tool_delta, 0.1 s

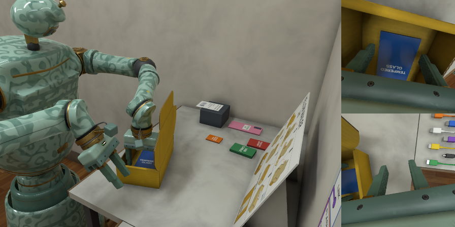R -128 440 518, 55 83 -13, -20 -2 -98, 40. L -91 521 682, -1 100 -1, -98 -1 21, 85. Base. Camera 1335, 0 43 90, 100 -1 0

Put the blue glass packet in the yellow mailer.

R500500499 L496500449500500499500 B500500500
